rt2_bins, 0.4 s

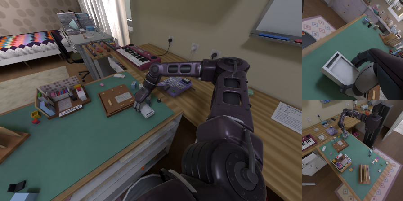R 407 -235 52, -1 0 -100, 0 100 0, 47, tips 13 9 105, 19 69 105, 6 69 105, -8 34 48, -18 34 43. Base. Head -38 46. Camera 115 -59 460, 55 -42 -72, -62 -79 0

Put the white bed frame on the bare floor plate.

0 180 165 141 128 129 123 152 128 128 128 128 128 128 128 128 128 128 129 127 128 129 128 128 128 128 128 128
